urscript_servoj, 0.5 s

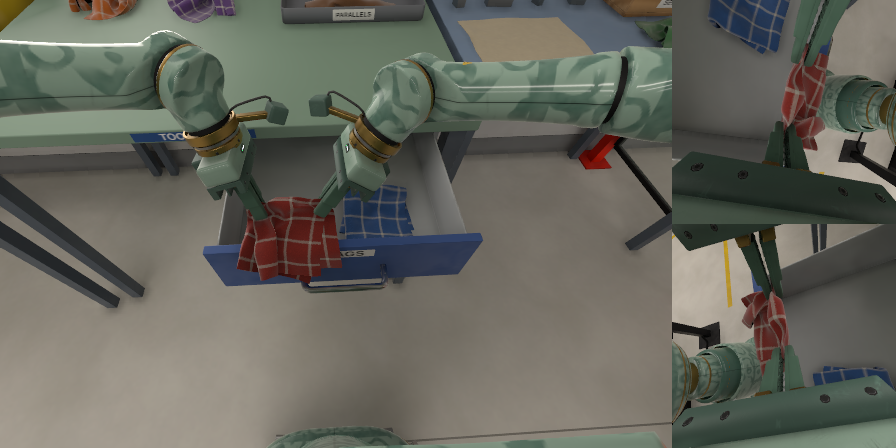R joints 99 27 -102 94 -81 61 -50, 481 1 867, -18 55 -82, 98 2 -21, 5. L joints 108 32 -109 97 -91 79 -54, 482 101 865, -20 -25 -95, -98 -1 21, 4. Torso joints 247. Base. Head -3 56. Camera 176 -4 1269, 56 -3 -83, -5 -100 0
servoj([1.7288, 0.4756, -1.7850, 1.6360, -1.4182, 1.0696, -0.8669]) # right
rq_move(244) # right
servoj([1.8766, 0.5642, -1.9063, 1.6843, -1.5860, 1.3812, -0.9378]) # left
rq_move(246) # left
set_torso([0.247])
set_base([0.000, 0.000, 0.0000])
set_head([-0.0533, 0.9787])

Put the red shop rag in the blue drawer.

servoj([1.6240, 0.4129, -1.7966, 1.4698, -1.4126, 1.0474, -0.9853]) # right
rq_move(255) # right
servoj([1.7826, 0.5037, -1.9439, 1.5302, -1.5802, 1.3127, -1.0162]) # left
rq_move(255) # left
